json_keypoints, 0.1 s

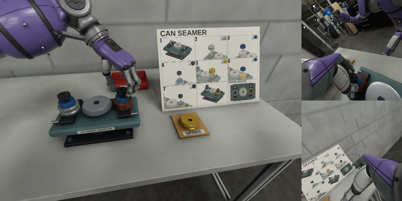R 495 -299 228, 33 76 -56, 91 -42 -4, 96, tips 15 -12 123, 21 106 124, 4 106 125, -13 107 122. L 505 203 136, 0 0 -100, 7 100 0, 36, tips 15 -22 124, 24 -72 125, 7 -72 126, -10 -40 66. Base. Camera 204 25 343, 78 23 -59, 28 -96 0
{"right": {"points": [455.9, -391.2, 294.6, 442.4, -275.2, 230.3, 547.7, -323.7, 225.4], "thumb": [14.9, -12.0, 123.1], "index": [21.1, 105.6, 124.2], "middle": [3.9, 106.3, 125.3], "ring": [-12.5, 106.7, 121.6]}, "left": {"points": [504.4, 203.5, 256.0, 507.0, 231.2, 136.0, 502.9, 175.5, 136.0], "thumb": [15.1, -21.5, 124.1], "index": [23.9, -72.5, 125.3], "middle": [6.6, -72.2, 125.6], "ring": [-10.1, -40.5, 65.9]}, "base": [0.0, 0.0, 0.000]}

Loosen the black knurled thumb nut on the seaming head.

{"right": {"points": [456.2, -391.3, 294.3, 442.7, -275.3, 230.1, 548.0, -323.7, 225.2]}, "left": {"points": [505.4, 203.3, 255.6, 506.9, 230.2, 135.6, 503.5, 176.4, 135.6], "thumb": [15.0, -23.9, 124.1], "index": [23.9, -69.4, 125.3], "middle": [6.6, -68.7, 125.6], "ring": [-10.0, -40.5, 65.1]}}
